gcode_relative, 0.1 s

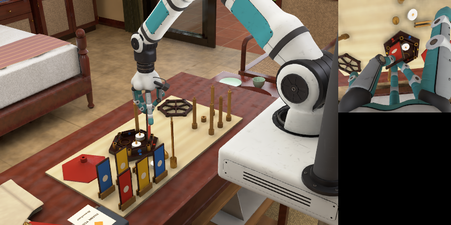R 639 -105 178, 2 1 -100, 88 48 2, 4, tips 0 -10 147, 109 -35 133, 6 8 148, -7 8 147, -105 -34 136. Base. Camera -240 844 875, 56 -68 -49, -78 -62 -4

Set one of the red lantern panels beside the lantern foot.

G91 G1 X0.3 Y0.3 Z-0.6 A-0.2 B0.5 C0.0 S0.0
